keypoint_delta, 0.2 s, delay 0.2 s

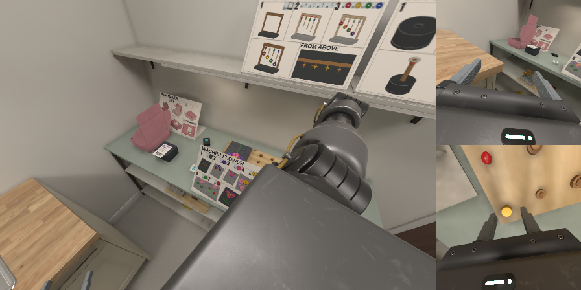R 370 775 430, 0 100 0, 56 0 83, 51. L -497 662 22, -22 7 97, 97 5 22, 110. Base. Head -48 45. Camera 824, 0 71 71, 100 0 0

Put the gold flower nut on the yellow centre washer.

R499516496507499510493499489 L500500500 B500500500
